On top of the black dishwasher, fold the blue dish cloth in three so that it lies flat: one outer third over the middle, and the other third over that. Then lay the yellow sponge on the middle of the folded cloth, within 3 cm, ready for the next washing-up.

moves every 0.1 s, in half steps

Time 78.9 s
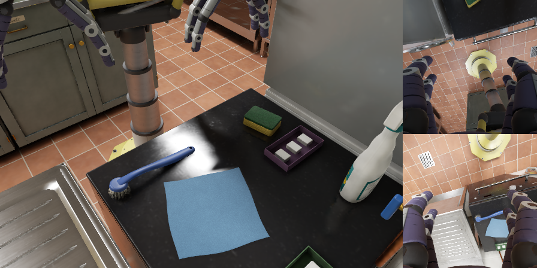C544 R415594407500600500592500540201t529383735i529616735m471616735r471384735e300491426 L519610476500600500408500460202t529617735i529383734m471383734r471617734e591478557

Rt500501500i500499500m500499500r500501500
R508502494t500512500i500488500m500488500r500512500
R521506487
R533510482500502500500t500510500i500489500m500489500r500511500
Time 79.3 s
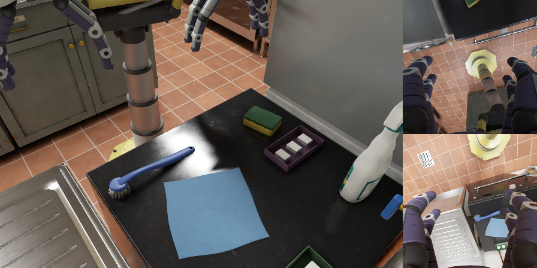C544 R418595405500600500592500540184t529395735i529605735m471605735r471395735e302491425 L519610476500600500408500460202t529617735i529383734m471383734r471617734e591478557

R539514476t500506499i500490499m500490499r500510499
R542514474500502500500t500505500i500489500m500489500r500511500
R544514472t500506500i500489500m500489500r500511500
R546514473498502498500t500507500i500489500m500489500r500511500
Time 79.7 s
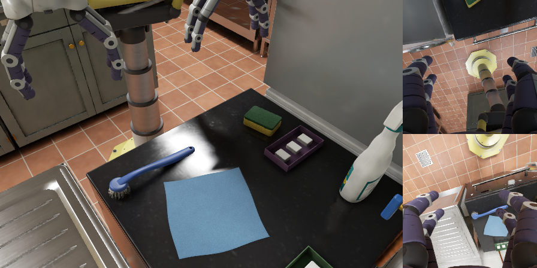C544 R427598399499600501592500538164t529402735i529592735m471592735r471408735e312491420 L519610476500600500408500460202t529617735i529383734m471383734r471617734e591478557

R546516473498502498500t500508500i500489500m500489500r500511500
R544514474498502498500t500508500i500489500m500489500r500511500
R544514472498502498500t500509500i500489500m500489500r500511500
R546516473498502498500t500509500i500489500m500489500r500512500
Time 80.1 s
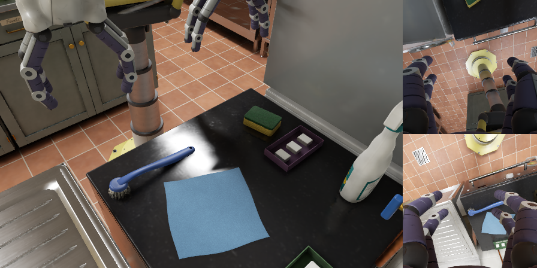C544 R437601393499600501593500537140t529413735i529579735m471579735r471421735e323491416 L519610476500600500408500460202t529617735i529383734m471383734r471617734e591478557

R546516473498502498500t500509500i500489500m500489500r500511500
R546514475498502498500t500509500i500488500m500488500r500512500e547500491
R546512473498504498500t500509500i500488500m500488500r500512500
R544514474t500510500i500488500m500488500r500512500
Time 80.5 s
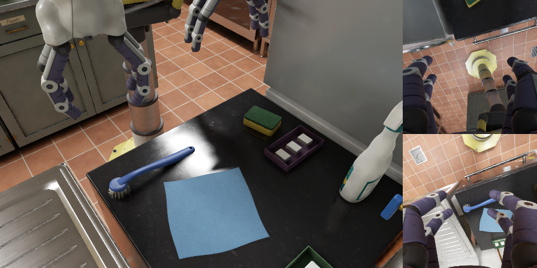C544 R447604388499600501594500535114t529424735i529565735m471565735r471436735e334492413 L519610477500600500408500460202t529617735i529383734m471383734r471617734e591478557

R544516472t500510500i500488500m500488500r500512500
R546516473496502498500t500510500i500488500m500488500r500512500
R546514473t500511500i500488500m500488500r500512500
R544512472498502498500t500512500i500488500m500488500r500512500
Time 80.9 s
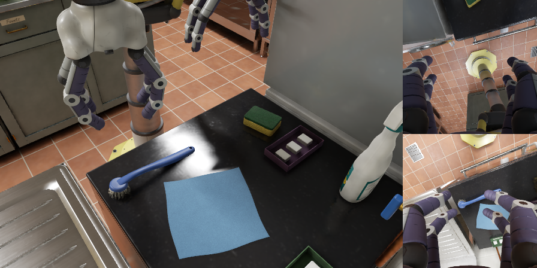C544 R457607382499600501594500534087t529438735i529551735m471551735r471450735e345495410 L519610477500600500408500460202t529617735i529383734m471383734r471617734e591478557

R544514472498502498500t500512500i500488500m500488500r500512500
R546516473498502498500t500512500i500487500m500487500r500513500
R548516475498502498500t500512500i500488500m500488500r500512500
R546514473t500512500i500494500m500494500r500506500
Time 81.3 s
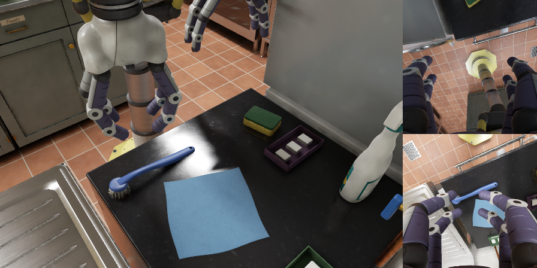C544 R465610377499600501595500532060t529451735i529537735m471537735r471463735e355499407 L519610476500600500408500460202t529617735i529383734m471383734r471617734e591478557

R546514473498502498500t500512500i500495500m500495500r500504500
R546514473t500512500i500498500m500498500
R546516475496502500500t500505498i500489497m500489497r500511497
R546514475496502498500t500504500i500499500m500499500r500501500
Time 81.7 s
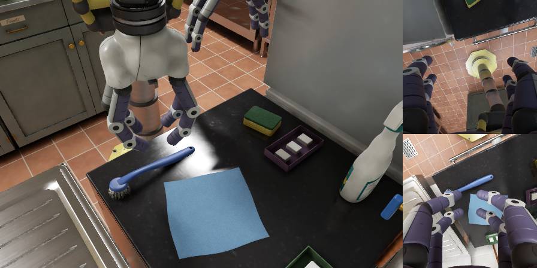C544 R476614370499600501595501531038t529465734i529529734m471529734r471471734e366503405 L519610476500600500408500460202t529617735i529383734m471383734r471617734e591478557

R546514473498504498500
R544514472
R546516473
R546514473496502498500i500501500
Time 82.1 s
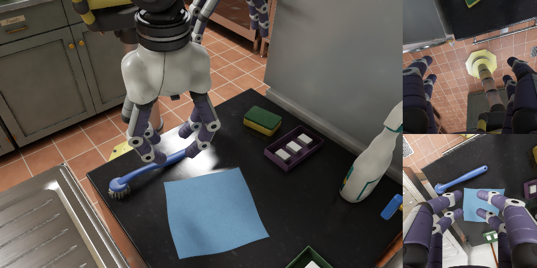C544 R486617364499600502596500529039t529467735i529532735m471532735r471468735e377509404 L519610476500600500408500460202t529617735i529383734m471383734r471617734e591478557

R546514475m500501500
R546514473496502500500
R546516473498502500500
R546516473498502498500
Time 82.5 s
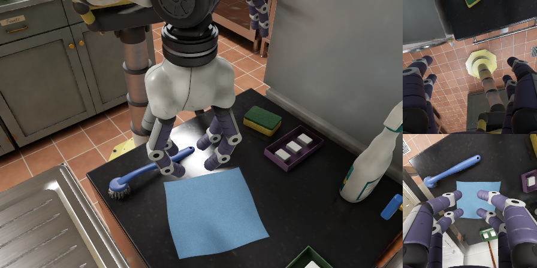C544 R496620358499600502596501528039t529467735i529532735m471533735r471468735e389516403 L519610476500600500408500460202t529617735i529383734m471383734r471617734e590478557

R544516472496502498500
R544514474496502498500
R546516475
R541518478496502500500
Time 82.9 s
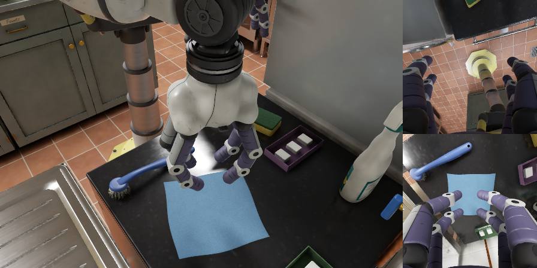C544 R505623352500600502596500527039t529467735i529532735m471533735r471468735e400524404 L519610476500600500408500460202t529617735i529383734m471383734r471617734e591478557

R535522484496504500500
R531522488
R525526489
R522526493
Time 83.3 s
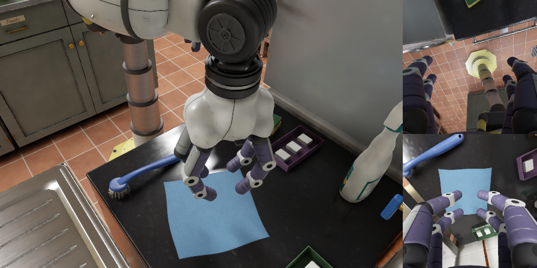C544 R511627350499600501597501525039t529467735i529532735m471533735r471468735e409531405 L519610476500600500408500460202t529617735i529383734m471383734r471617734e591478557

R522526495
R522526495498502498500
R522528497
R520528495
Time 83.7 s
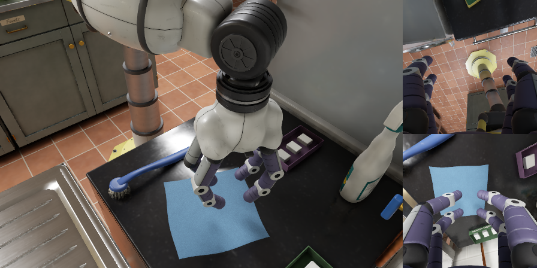C544 R516634349500600501597500524039t529467735i529532735m471533735r471468735e414537406 L519610476500600500408500460202t529617735i529383734m471383734r471617734e591478557

R520524495
R520524497
R518520497498502500500
R512514499
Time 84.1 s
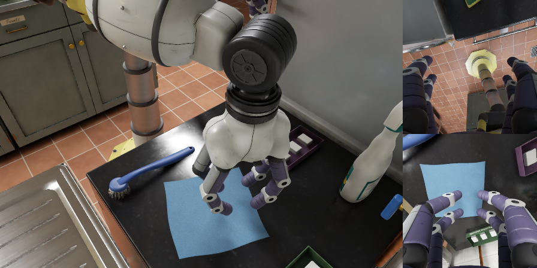C544 R520639348500600501597500523039t529467735i529532735m471533735r471468735e419543408 L519610476500600500408500460202t529617735i529383734m471383734r471617734e591478557

hold
hold
R498498498
hold
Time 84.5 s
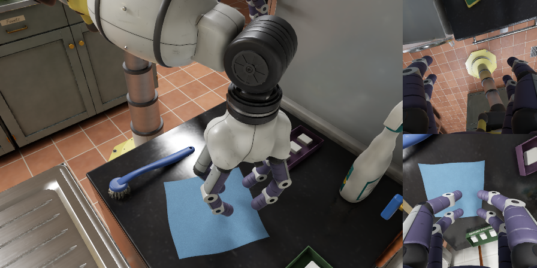C544 R520639348500600500597500523039t529467735i529532735m471533735r471468735e420543408 L519610476500600500408500460202t529617735i529383734m471383734r471617734e591478557

R500504500
R498516506500498500500
R495528512
R493536512500498498500
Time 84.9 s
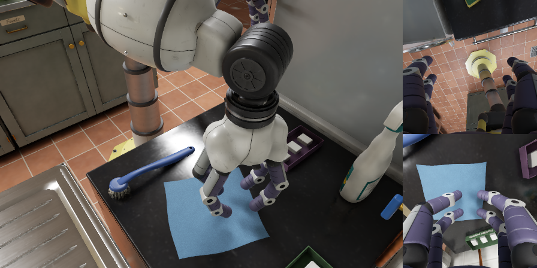C544 R519643350500600500597500524039t529467735i529532735m471533735r471468735e418543407 L519610476500600500408500460202t529617735i529383734m471383734r471617734e591478557

R496538508500498498500
R498534504
R500528502
R500518500
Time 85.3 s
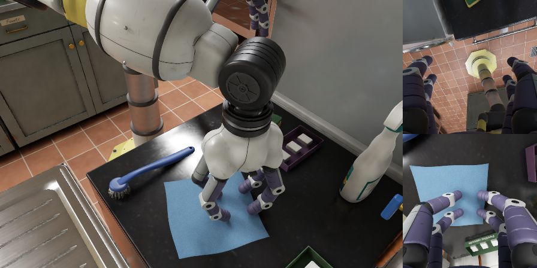C544 R519648350500600500597500525039t529467735i529532734m471533734r471468735e416545405 L519610477500600500408500460202t529617735i529383734m471383734r471617734e591478557

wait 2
Ri500501501
Rr500499500
hold
R498516500t500505500i500496501m500496500r500505500
R498514500
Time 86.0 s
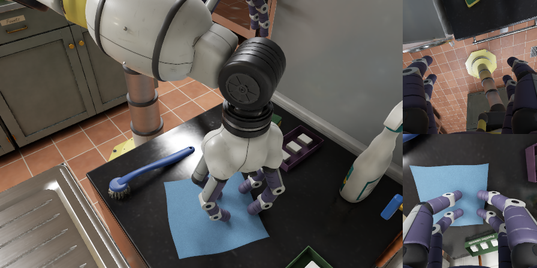C544 R519648350500600500597499525038t529468734i529532734m471532734r471468734e417545405 L519610477500600500408500460202t529617735i529383734m471383734r471617734e591478557

R498512500t500505500i500496500m500495500
R500510500t500505500i500495500m500496500r500505500
Rm500496500r500505500
Rt500504500i500496500m500496500
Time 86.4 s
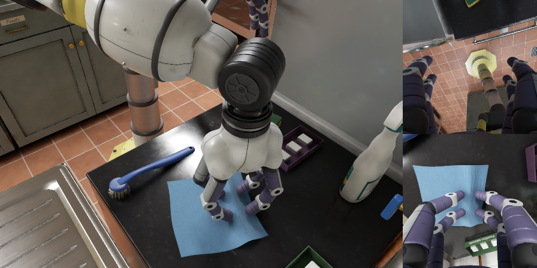C544 R519648350501600500597499525025t529475734i529526734m471527734r471475734e416545405 L519610476500600500408500460202t529617735i529383734m471383734r471617734e591478557

Rt500504500i500496500m500496500r500505500
Rt500504500m500496500r500504500
R500508500t500504500i500496500m500496500r500504500
Rt500504501i500497501m500501501r500504501
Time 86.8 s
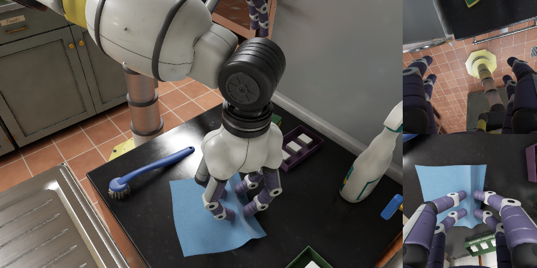C544 R519648350500600500597500525017t529479734i529522734m471523734r471479734e417545405 L519610476500600500408500460202t529617735i529383734m471383734r471617734e591478557

Rt500504501i500497501r500504501
R498510502t500504500i500496500r500505500
R500510502t500505500i500495500m500502500r500506500
Rt500505500r500506500
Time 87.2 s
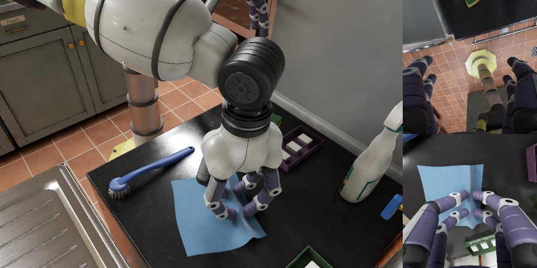C544 R519648350501600500597500525007t529485734i529518734m471523734r471485735e416545405 L519610477500600500408500460202t529617735i529383734m471383734r471617734e591478557

Rt500504500i500496500r500505500
Rt500499500i500499500r500506500
R500510500t500499500r500505500
Rr500505500
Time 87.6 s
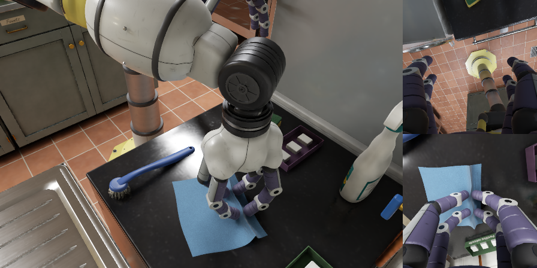C544 R519648350500600500597499525005t529486735i529517735m471524734r471491735e417545405 L519610477500600500408500460202t529617735i529383734m471383734r471617734e591478557

Rt500503499i500497499m500497499r500502499
Rt500506498i500492497m500493498r500505497
Rt500509497i500488496m500489496r500508495
Rt500508497i500489496m500491497
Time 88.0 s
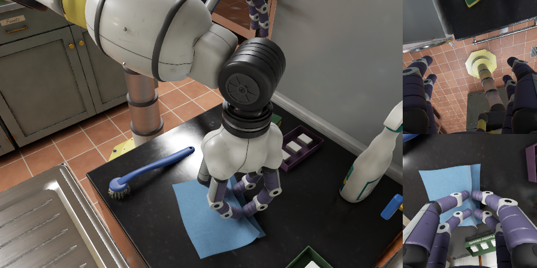C544 R519648350500600500597500525001t529488734i529515734m471521733r471494733e417545405 L519610476500600500408500460202t529617735i529383734m471383734r471617734e591478557

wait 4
R500510502
hold
hold
R500508500
hold
hold
R502490500
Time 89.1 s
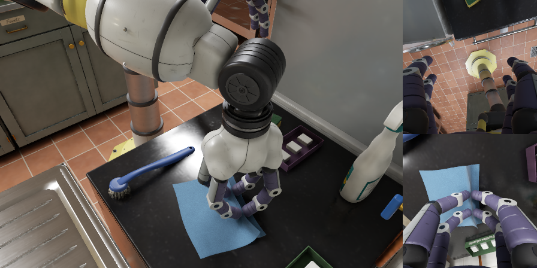C544 R519648350500600500597500525000t529489734i529515734m471520733r471494733e417545405 L519610477500600500408500460202t529617735i529383734m471383734r471617734e591478557

R506476502
R510460505
R512450507
R518444505500500498500
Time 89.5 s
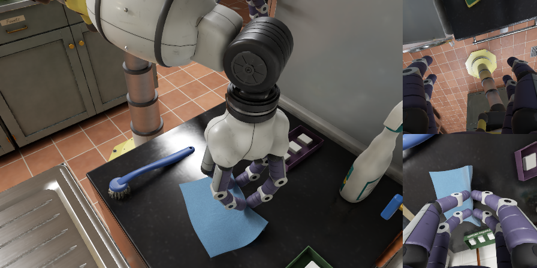C544 R521641351501600500597500525000t529489734i529515734m471520733r471494733e418542407 L519610476500600500408500460202t529617735i529383734m471383734r471617734e591478557

R526446507502500494500
R535446510503500490500
R541444510503500488500
R543444510503500486500
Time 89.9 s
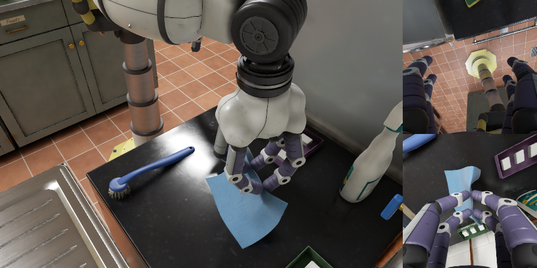C544 R529627353508600502597492525000t529489734i529515734m471520733r471494733e420539410 L519610476500600500408500460202t529617735i529383734m471383734r471617734e591478557

R543446510505500486500
R539448510505500486500
R535456510503500488500
R524472505500500492500
